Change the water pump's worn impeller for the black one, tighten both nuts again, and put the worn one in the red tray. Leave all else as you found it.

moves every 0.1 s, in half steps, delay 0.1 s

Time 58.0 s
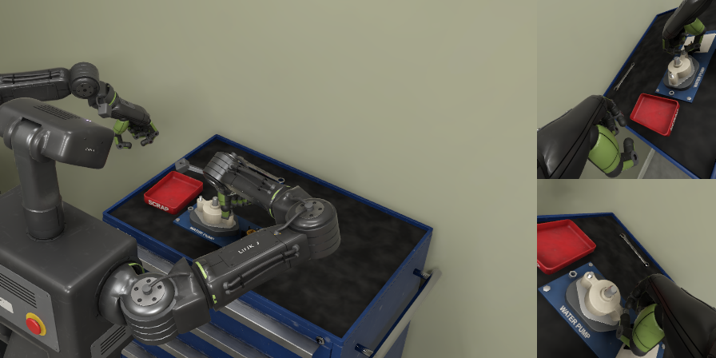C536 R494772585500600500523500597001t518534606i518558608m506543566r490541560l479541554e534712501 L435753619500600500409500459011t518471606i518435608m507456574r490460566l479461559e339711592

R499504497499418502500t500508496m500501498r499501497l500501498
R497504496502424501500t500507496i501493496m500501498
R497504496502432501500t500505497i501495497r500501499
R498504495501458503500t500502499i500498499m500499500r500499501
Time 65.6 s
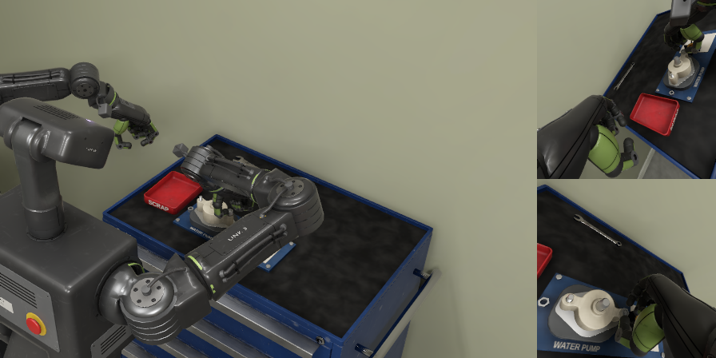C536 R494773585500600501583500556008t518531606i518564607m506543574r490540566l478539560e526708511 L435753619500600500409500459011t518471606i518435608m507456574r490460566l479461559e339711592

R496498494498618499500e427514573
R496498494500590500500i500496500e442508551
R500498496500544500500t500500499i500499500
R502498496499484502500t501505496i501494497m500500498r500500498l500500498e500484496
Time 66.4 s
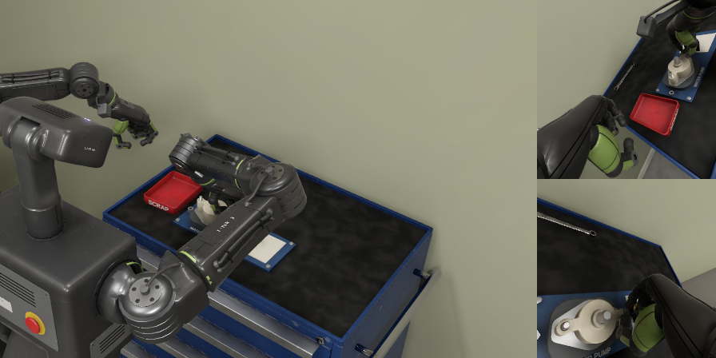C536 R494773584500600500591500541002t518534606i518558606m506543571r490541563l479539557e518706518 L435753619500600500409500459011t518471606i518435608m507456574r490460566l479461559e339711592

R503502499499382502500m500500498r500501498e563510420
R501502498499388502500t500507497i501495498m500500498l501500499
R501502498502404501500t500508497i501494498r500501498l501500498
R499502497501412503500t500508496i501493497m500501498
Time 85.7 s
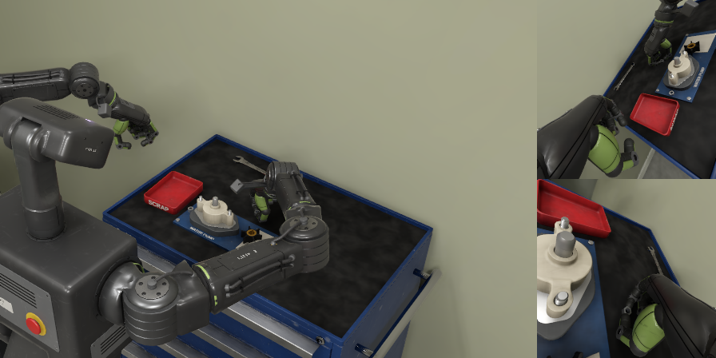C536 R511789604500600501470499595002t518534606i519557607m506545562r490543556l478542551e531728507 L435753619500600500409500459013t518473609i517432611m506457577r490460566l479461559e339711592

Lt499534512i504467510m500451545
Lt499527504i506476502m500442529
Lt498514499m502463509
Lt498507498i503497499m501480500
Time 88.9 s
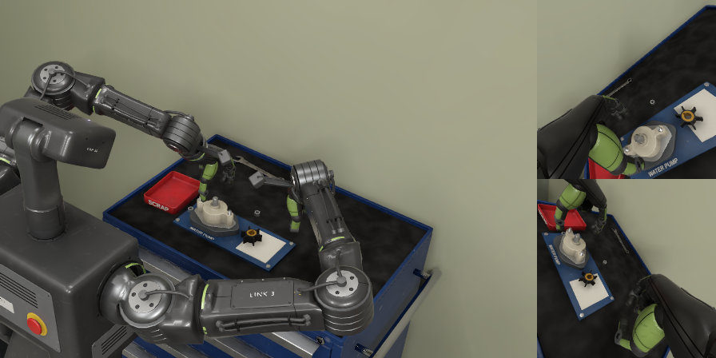C536 R530752554499600500504500600010t517529606i518565608m506544574r490540566l479539559e543711455 L485759591500600500443500418072t515497624i524410625m507410625r490460566l479461559e398698593

L496498500
R495500502 L495498502
hold
R496498500 L495498502
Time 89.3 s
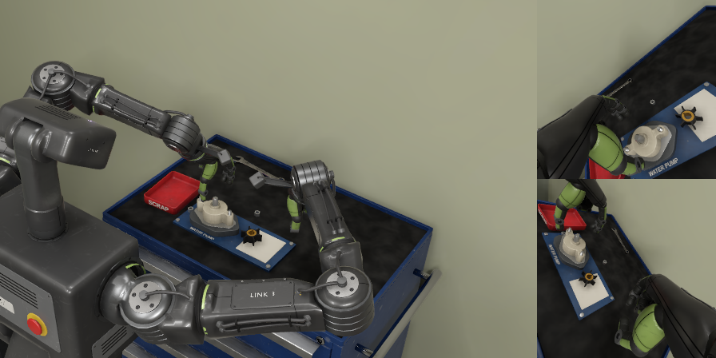C536 R530753554499600500504500600010t517529606i518565608m506544574r490540566l479539559e543711456 L485759591500600500443500418072t515497624i524410625m507410625r490460566l479461559e398698593

L496498500
hold
L496500498
L496504498
L497514501
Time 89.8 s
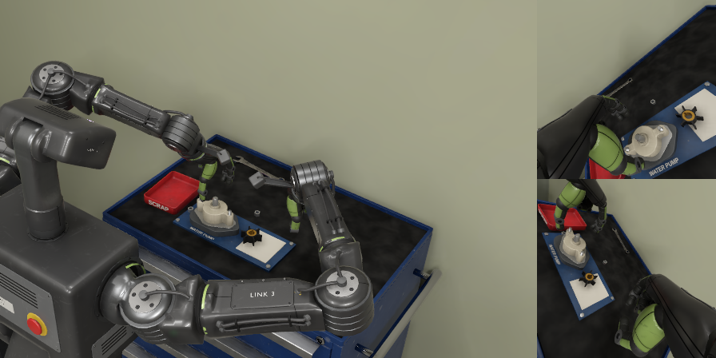C536 R530752554499600500504500600010t517529606i518565608m506544574r490540566l479539559e543711456 L485760591500600500443500418072t515497624i524410625m507410625r490460566l479461559e397698593

L498526499
L496536498
L496542498
L498542499t500498500i500501500m499501500e510518503
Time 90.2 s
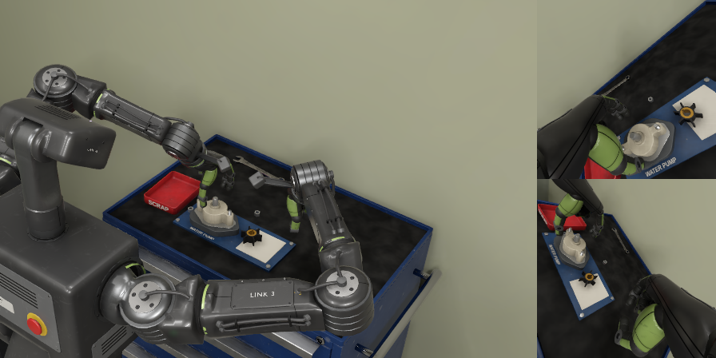C536 R530752554499600500504500600010t517529606i518565608m506544574r490540566l479539559e543711456 L485765591500600500443500418072t515497624i524410625m507410625r490460566l479461559e398701594

L498538499t500493500i500503500m499503500r500500499l500500499
L496528498t500498500i500501500m500501500r499500500l500500501
L496520498t500501500r500500501
L498510499500498500500t500495500i500505500m500505500r500500501l500500501
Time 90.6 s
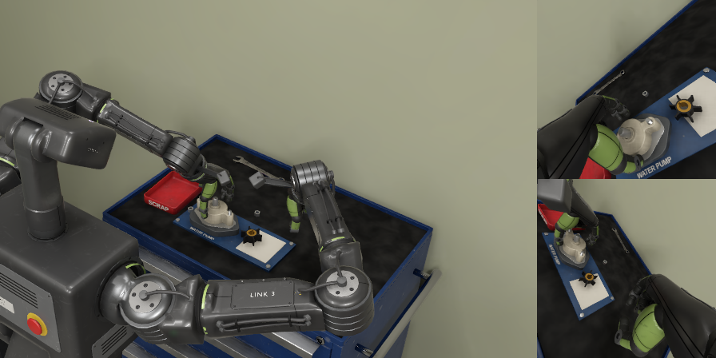C536 R530753554499600500504500600010t517529606i518565608m506544574r490540566l479539559e543711456 L485774591500600500443500418066t515492624i524412625m506412625r490460565l479461559e400705594

Lt500495500i500505500
hold
L496498500t500496500i500505500m500505500
Lt500501500i500505500m500505500
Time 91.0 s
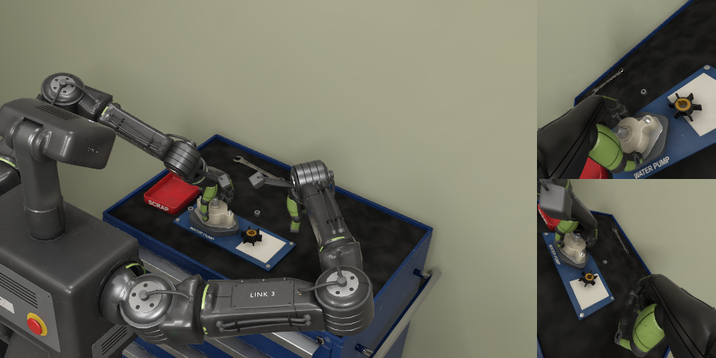C536 R530752554499600500504500600010t517529606i518565608m506544574r490540566l479539559e543711456 L485775591500600500444500417058t515489624i524416625m506416625r490460566l478461560e401706594

Li500501500m501500500
Lt500493500i500501500m500501500r500500499l500500499
Lt500483499i499505500m500505499r500500497l501500497
Lt501476497i499509499m499510498
Li499510499m500511498r500500497l501499497
Lt501478497i499512499m500512498r500500497l501499497
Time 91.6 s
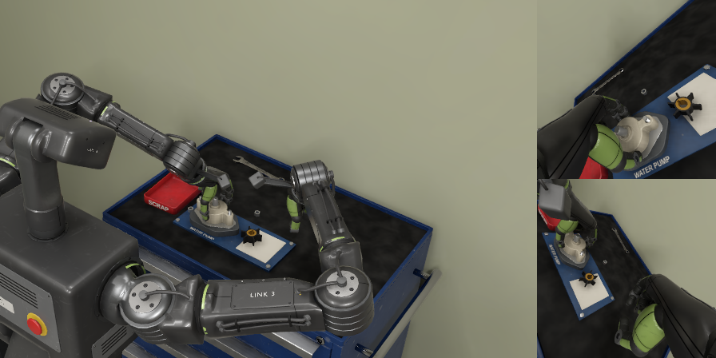C536 R530752554499600500504500600010t517529606i518565608m506544574r490540566l479539559e543711456 L485775591500600500444500417054t515487625i524418626m506417625r490460564l479461558e400706595

Lr500500497
Lt501478496r500500497l500500498
L498494499r500500497l500500498
L496490498
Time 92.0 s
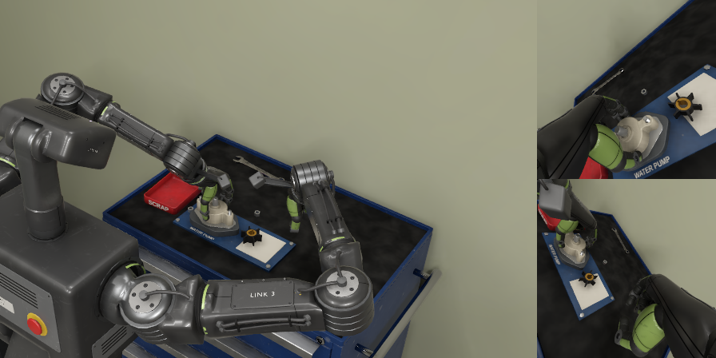C536 R530752554499600500504500600010t517529606i518565608m506544574r490540566l479539559e543711456 L485775591500600500444500417054t515487625i524418626m506418625r490460561l479460555e400706595

L496482498r500499497l500499498
L496472498
L498458499
L497450501r500499499l500499499
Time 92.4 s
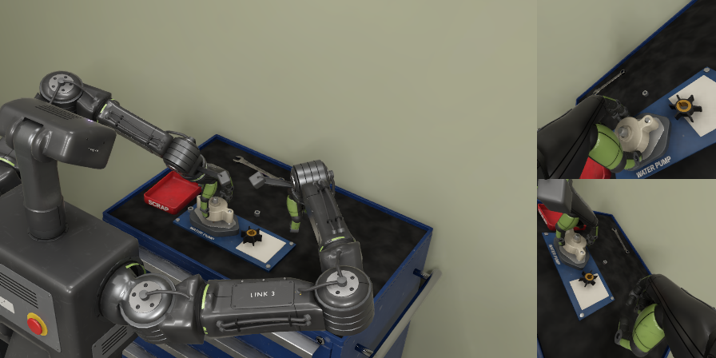C536 R530753554499600500504500600010t517529606i518565608m506544574r490540566l479539559e543711456 L485772591500600500444500417054t515487625i524418626m506418625r490459558l479460552e400705594

L496448500e492474494
L496450498e493474492
L498460499r499499499e494482495
L498472499e497490496
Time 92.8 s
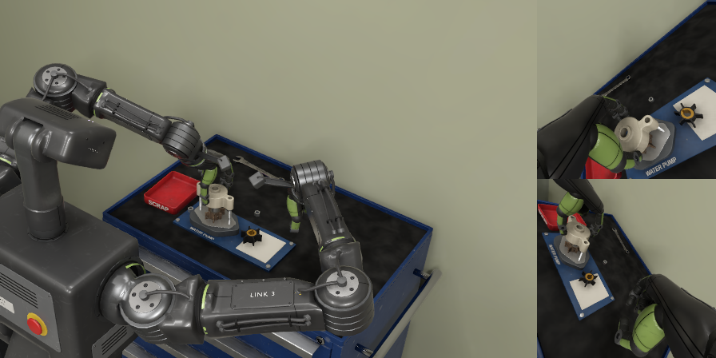C536 R530753554499600500504500600010t517529606i518565608m506544574r490540566l479539559e543711456 L485762591500600500444500417054t515487625i524418626m506418625r490459557l478459551e398699593

L497482501e498494499
Le498496499
hold
hold
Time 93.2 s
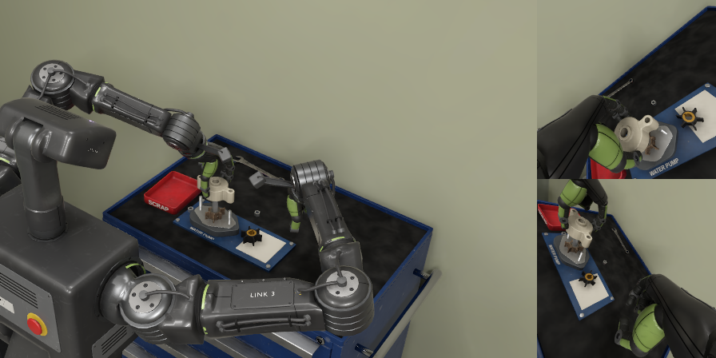C536 R530752554499600500504500600010t517529606i518565608m506544574r490540566l479539559e543711456 L485758591500600500444500417054t515487625i524418626m506418625r490458556l478458551e398697592

hold
Rt500498503i499502504m500500502
Rt501491511i499512513m499502516
Rt502479517i501528517m498515536
Rt499466515i505535512m499547547
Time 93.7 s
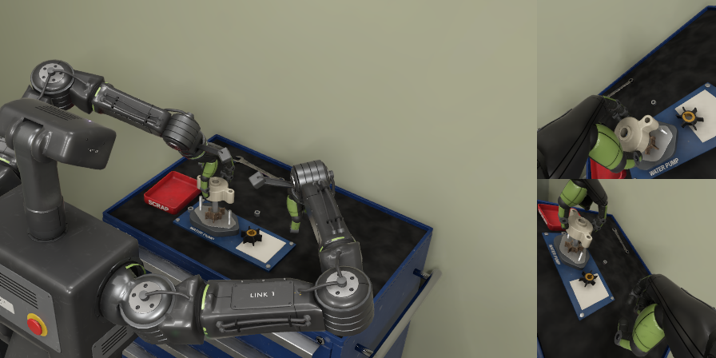C536 R530752554499600500504500600014t517527610i517569613m506543578r490540566l479539559e543711456 L485758591500600500444500417054t515487625i524418626m506418625r490458556l478459551e398697592

Rt500469507i506525505m501559535
Rt497480500i505510500m502544515
Rt498491498i503505499m502524501
hold
